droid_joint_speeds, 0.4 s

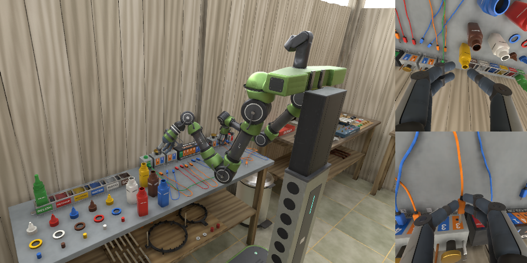R joints -6 26 78 -31 -97 -96, 647 -196 80, 6 16 -98, -15 98 15, 6, tips 0 -11 143, 12 11 146, -12 12 146. L joints 24 11 131 -36 -104 -115, 482 460 271, 43 12 -90, -20 98 3, 22, tips 0 20 145, 12 -19 147, -12 -19 147. Torso joints 698. Base. Camera -559 1152 902, 69 -62 -38, -65 -76 5

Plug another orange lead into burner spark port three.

[0.00, 0.09, -0.30, -0.01, 0.15, 0.11, 1.00, 0.000, -0.004, 0.002, 0.000, 0.000, 0.000, 0.000, 0.000, 0.000, 0.00, 0.00, 0.00, 0.00, 0.00, 0.00, 0.82, 0.000, 0.000, 0.000, 0.000, 0.000, 0.000, 0.000, 0.000, 0.000, 0.000, 0.000, 0.000, 0.000]
